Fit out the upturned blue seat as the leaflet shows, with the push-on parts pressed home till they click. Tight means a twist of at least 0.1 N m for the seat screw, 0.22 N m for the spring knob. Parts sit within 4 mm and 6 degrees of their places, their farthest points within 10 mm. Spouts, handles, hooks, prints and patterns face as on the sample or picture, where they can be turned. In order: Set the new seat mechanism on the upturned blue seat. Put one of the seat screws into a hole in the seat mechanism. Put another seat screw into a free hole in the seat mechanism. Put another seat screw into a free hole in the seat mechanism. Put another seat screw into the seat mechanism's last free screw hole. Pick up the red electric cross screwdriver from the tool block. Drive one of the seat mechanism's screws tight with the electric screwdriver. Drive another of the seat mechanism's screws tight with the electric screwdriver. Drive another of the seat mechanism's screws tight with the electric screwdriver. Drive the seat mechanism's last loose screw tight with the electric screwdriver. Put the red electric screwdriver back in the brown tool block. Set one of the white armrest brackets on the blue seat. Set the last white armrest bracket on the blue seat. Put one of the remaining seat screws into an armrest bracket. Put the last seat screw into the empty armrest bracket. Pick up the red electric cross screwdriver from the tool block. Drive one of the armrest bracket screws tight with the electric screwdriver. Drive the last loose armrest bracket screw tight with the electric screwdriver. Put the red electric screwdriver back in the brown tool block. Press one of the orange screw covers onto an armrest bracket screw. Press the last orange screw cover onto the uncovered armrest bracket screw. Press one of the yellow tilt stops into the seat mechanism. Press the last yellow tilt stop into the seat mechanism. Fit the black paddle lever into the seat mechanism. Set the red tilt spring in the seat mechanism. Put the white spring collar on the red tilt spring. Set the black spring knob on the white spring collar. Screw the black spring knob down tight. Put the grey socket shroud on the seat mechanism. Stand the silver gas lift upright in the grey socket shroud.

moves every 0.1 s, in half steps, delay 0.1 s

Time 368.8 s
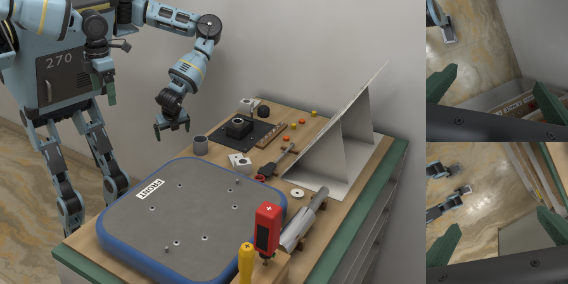C533 R418652543500600500554500416110e350571515 L460735623498593538592487537110e496636652

R499554502500536500500 L500610521479508492500
R501548502501536498500 L503608520478508491500
R501542502500530500500 L501610519478508491500e472568529
R499534502500522500500 L498608520479508492500e466570530
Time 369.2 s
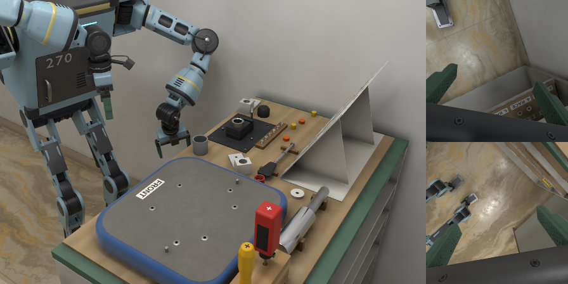C533 R418664544500600500527500404110e356573516 L461762628507597521594486532110e490654659

R499518502500512500500 L493606525481508492500e464564523
L488604528481508494500e462562516
L477600537485508495500e458562517
L468592543487508496500e453562517
